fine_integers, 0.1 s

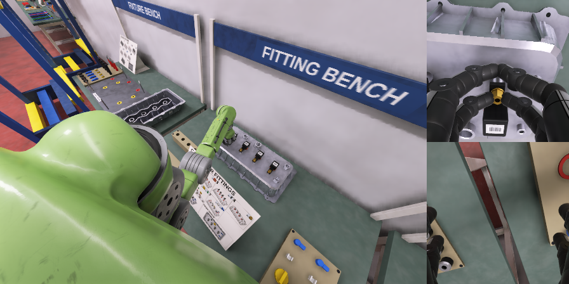R 147 -493 168, 0 0 -100, 42 91 0, 126, tips 18 -74 147, 18 74 147, -18 74 147, -18 -74 147. L 568 310 98, 14 -2 -99, 7 100 -1, 0, tips 19 4 145, 18 -5 145, -18 -11 146, -18 11 146. Base. Head 38 53. Camera 91 46 808, 47 37 -80, 61 -79 0
14728,-49334,16765,6827,30655,-58,12610,1842,-7384,14667,1842,7367,14672,-1842,7367,14672,-1842,-7366,14673,56766,31049,9802,971,30037,-179,0,1851,429,14504,1842,-521,14501,-1842,-1122,14560,-1842,1128,14553,0,0,0,6616,9248

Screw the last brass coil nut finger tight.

14699,-49359,16754,6826,30650,-57,12610,1842,-7381,14669,1842,7362,14675,-1842,7362,14675,-1842,-7362,14675,57111,31885,9931,8538,28829,404,0,1851,-1657,13211,1842,2574,12405,-1842,2285,12441,-1842,-2212,12489,3,-2,-3,6593,9244
